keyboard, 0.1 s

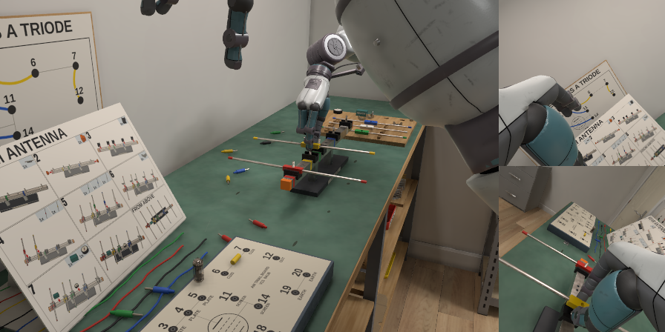R 158 363 1093, -5 99 -11, -48 -12 -87, 0, tips 22 44 153, 24 73 155, 9 56 78. L -71 45 606, -34 91 25, 72 42 -54, 119, tips 21 14 152, 30 -130 154, 6 -130 154. Base. Camera 498, 0 37 93, 100 0 0

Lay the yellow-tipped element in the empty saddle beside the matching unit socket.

R> f2 x1
